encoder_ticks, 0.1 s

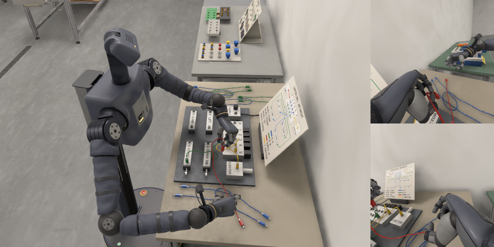R joints 22 47 -30 93 105 -42 -2, 545 -172 149, -9 80 -59, 96 23 16, 13, tips 17 27 106, 17 66 108, 7 44 74, -10 41 66, -21 39 59. L joints 27 35 -31 119 60 -59 22, 484 48 206, -5 -53 -85, -83 49 -26, 0, tips 18 -37 105, 19 -56 107, 6 -45 63, -10 -43 56, -22 -41 51. Torso joints 748. Base. Camera 649 -961 1250, -24 71 -66, 96 29 -4
2299,2587,1712,3106,3244,1575,2025,13,17,27,106,17,66,108,7,44,74,-10,41,66,-21,39,59,2353,2450,1692,3397,2727,1376,2294,0,18,-37,105,19,-56,107,6,-45,63,-10,-43,56,-22,-41,51,748,0,0,2048

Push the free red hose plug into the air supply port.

2396,2535,1670,2986,3206,1471,1873,13,17,28,106,17,66,108,7,44,74,-10,41,65,-21,39,59,2322,2518,1735,3389,2817,1401,2229,0,18,-42,103,20,-50,104,6,-45,63,-10,-44,55,-21,-41,51,748,0,0,2048
